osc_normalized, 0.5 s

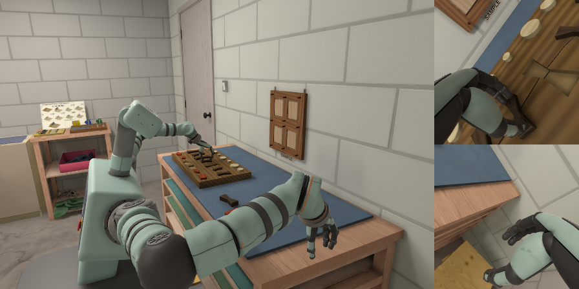R 495 -459 148, 0 -4 -100, 97 26 -1, 50, tips 13 8 104, 17 70 106, 4 71 105. L 588 530 70, 0 -1 -100, -98 20 0, 36, tips 12 -15 104, 17 -64 105, 3 -64 105. Base. Camera 58 -887 568, 37 89 -27, 92 -40 -3

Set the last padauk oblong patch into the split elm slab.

[-0.004, 0.003, 0.004, 0.000, 0.000, 0.000, -0.25, 0.000, 0.000, 0.000, 0.000, 0.000, 0.000, 0.000, 0.000, 0.000, -0.105, -0.545, 0.176, 0.011, 0.002, -0.294, -0.32, 0.001, 0.002, 0.001, 0.000, 0.002, 0.001, 0.002, -0.015, -0.003, 0.000, 0.000, 0.000]
